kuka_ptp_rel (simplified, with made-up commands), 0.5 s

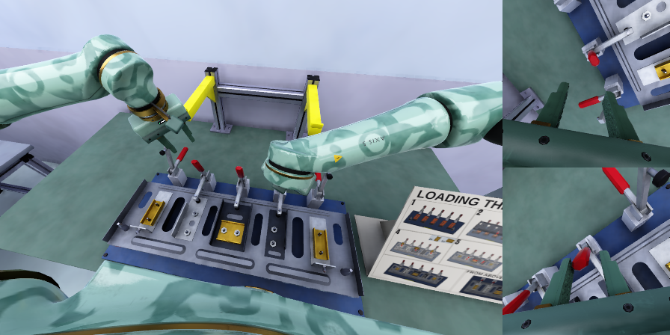R joints 104 13 -109 122 -150 104 104, 411 -38 196, 47 -9 -88, -38 -92 -11, 36. L joints 97 64 -84 125 -128 103 -106, 431 259 267, 23 -7 -97, -69 69 -21, 46. Torso joints 358. Base. Head 10 52. Camera 133 12 587, 61 11 -79, 17 -98 0

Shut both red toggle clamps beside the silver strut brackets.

R: PTP_REL {A1 5.51, A2 10.87, A3 8.33, A4 4.59, A5 11.44, A6 -1.74, A7 -11.66}
R: GRIP(45.5)
L: PTP_REL {A1 -5.02, A2 0.66, A3 5.97, A4 -16.17, A5 7.57, A6 -1.08, A7 21.92}
